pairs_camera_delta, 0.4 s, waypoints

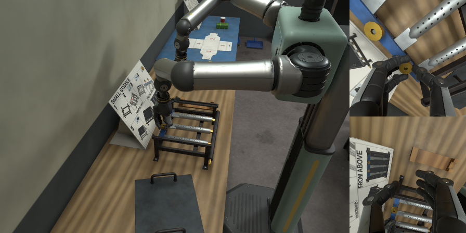R 25 -185 1448, -4 74 67, 99 -4 11, 37, tips 0 -28 145, 23 26 147, 0 27 147, -23 26 147. L -52 44 1275, 0 79 61, 59 50 -64, 23, tips 0 17 143, 23 -3 142, 0 -24 147, -23 -4 142. Base. Camera 933, -1 -79 -62

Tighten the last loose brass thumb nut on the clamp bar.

R: position x=+9 y=-1 z=+0 rotation rx=+6.0 ry=-14.4 rz=-5.5 grip=-1 thumb thumb_x=+0 thumb_y=+0 thumb_z=+0 index index_x=+0 index_y=-1 index_z=-1 middle middle_x=+0 middle_y=+0 middle_z=+0 ring ring_x=+0 ring_y=+0 ring_z=+0 | L: position x=-1 y=-2 z=+1 rotation rx=+0.6 ry=+41.1 rz=+31.8 grip=-14 thumb thumb_x=+0 thumb_y=-9 thumb_z=-3 index index_x=+0 index_y=-8 index_z=+3 middle middle_x=+0 middle_y=+16 middle_z=-4 ring ring_x=+0 ring_y=-8 ring_z=+3 | base forward=+0 left=+0 turn_left=+0.0
